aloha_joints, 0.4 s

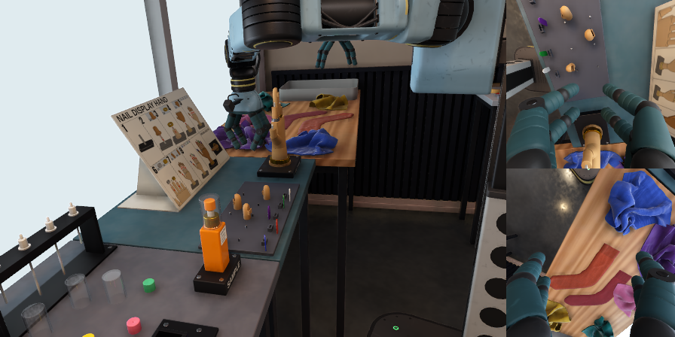R joints 95 74 -84 96 93 -101 -25, 462 -402 1118, 0 0 -100, 67 74 0, 112, tips 19 -66 131, 19 66 131, -19 66 131, -19 -66 131. L joints 97 48 -108 101 -87 76 56, 477 206 992, -1 -1 -100, 100 8 -1, 29, tips 19 23 131, 19 -23 131, -19 -23 131, -19 22 131. Torso joints 780. Base. Camera -27 976 1275, 51 -78 -36, -85 -52 -7
[1.687, 0.845, -1.883, 1.767, -1.525, 1.335, 0.985, 0.26, 0.019, 0.023, 0.131, 0.019, -0.023, 0.131, -0.019, -0.023, 0.131, -0.019, 0.022, 0.131, 1.657, 1.288, -1.459, 1.679, 1.619, -1.758, -0.434, 1.00, 0.019, -0.066, 0.131, 0.019, 0.066, 0.131, -0.019, 0.066, 0.131, -0.019, -0.066, 0.131, 0.780, 0.000, 0.000, 0.000]

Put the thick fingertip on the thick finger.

[1.596, 0.960, -1.981, 1.710, -1.612, 1.178, 1.285, 0.26, 0.019, 0.023, 0.131, 0.019, -0.023, 0.131, -0.019, -0.022, 0.131, -0.019, 0.023, 0.131, 1.657, 1.287, -1.459, 1.679, 1.618, -1.758, -0.434, 1.00, 0.019, -0.066, 0.131, 0.019, 0.066, 0.131, -0.019, 0.066, 0.131, -0.019, -0.066, 0.131, 0.780, 0.000, 0.000, 0.000]
